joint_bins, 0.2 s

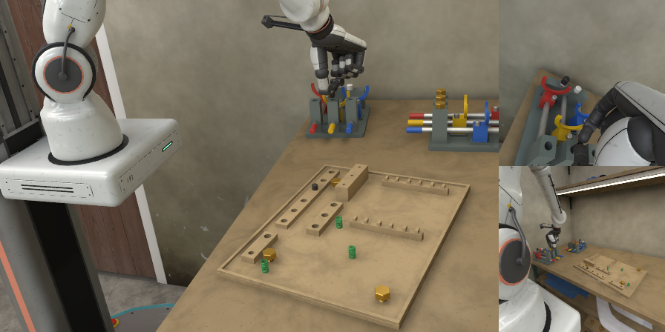R joints -33 24 109 48 33 -95, 505 409 111, 0 1 -100, 29 96 0, 0, tips 24 52 154, 26 78 157, 9 64 89, -14 61 80, -31 59 72. Torso joints 546. Base. Camera 798 -848 541, -36 83 -42, 93 34 -13

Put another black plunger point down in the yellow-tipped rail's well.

129 128 129 133 128 123 0 128 128 128 128 128 128 128 128 128 128 128 128 128 128 128 128 128 128 128
